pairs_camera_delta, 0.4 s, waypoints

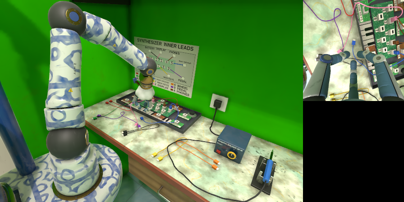R -41 31 882, -10 69 72, 99 -1 15, 21, tips 0 -19 146, 16 9 146, -16 9 147. Base. Camera 1427, 3 -88 -47

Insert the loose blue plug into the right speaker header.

position x=+2 y=+3 z=-1 rotation rx=+5.3 ry=+12.9 rz=+26.5 grip=+1 thumb thumb_x=+0 thumb_y=+0 thumb_z=+0 index index_x=+0 index_y=+0 index_z=+0 middle middle_x=+0 middle_y=+0 middle_z=+0 | base forward=+0 left=+0 turn_left=+0.0
